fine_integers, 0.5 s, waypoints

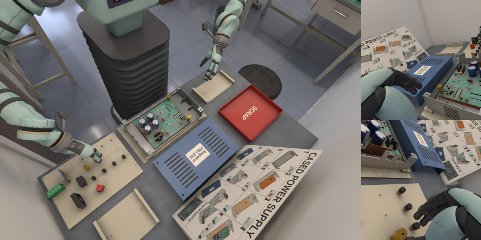R 381 -415 70, 0 0 -100, 87 50 0, 28, tips 12 19 104, 18 59 105, 3 60 106. L 379 123 152, -12 -49 -86, -83 53 -19, 78, tips 12 6 104, 18 -84 105, 3 -85 106. Base. Camera 699 -352 731, -31 37 -88, 65 75 8
38104,-41477,6993,15738,27151,-42,2766,1232,1918,10445,1790,5937,10531,310,5951,10556,37912,12264,15227,12559,-24298,5609,7767,1244,564,10432,1783,-8446,10513,344,-8479,10552,0,0,0

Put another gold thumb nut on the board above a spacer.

38124,-41384,3412,15665,27299,1,2766,1187,1949,10445,1786,5959,10512,312,5958,10553,37908,12247,15231,12558,-24297,5609,7771,1244,651,10434,1769,-8499,10495,333,-8436,10468,1,-10,1
